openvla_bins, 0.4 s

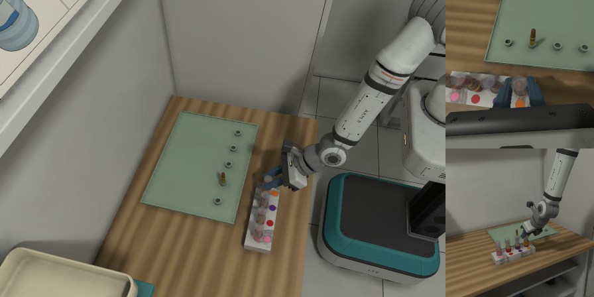R 132 96 996, -66 42 62, 5 -80 60, 25. Camera 1713, -1 -60 -80

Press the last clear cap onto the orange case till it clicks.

128 130 131 128 128 128 92
